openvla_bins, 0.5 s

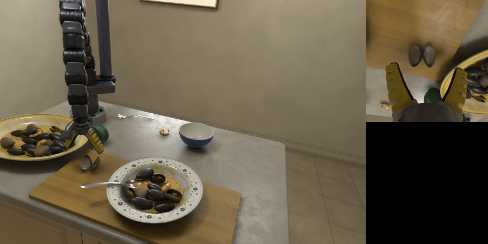R -318 84 804, -7 89 45, -98 -14 12, 76. Camera 558, 8 -89 -45

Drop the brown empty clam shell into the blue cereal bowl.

134 159 151 129 119 123 201
